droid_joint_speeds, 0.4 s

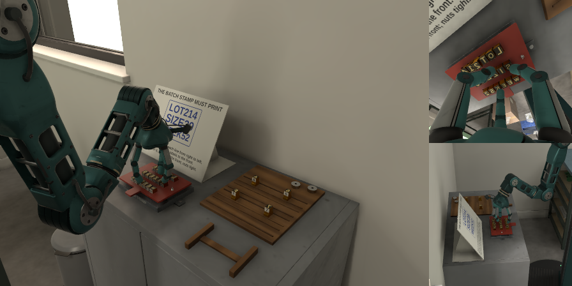R joints -35 5 123 5 -88 172, 374 211 964, 1 -2 -100, -72 -69 0, 49, tips 0 -20 155, 25 14 156, -43 25 159. Torso joints 764. Base. Camera 89 -520 1426, 49 76 -43, 84 -54 0

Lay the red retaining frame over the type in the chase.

[0.00, 0.00, 0.01, 0.00, 0.00, 0.00, 0.78, 0.000, -0.015, -0.003, -0.006, -0.005, -0.007, 0.000, 0.000, 0.000, 0.000, 0.000, 0.000, 0.000]
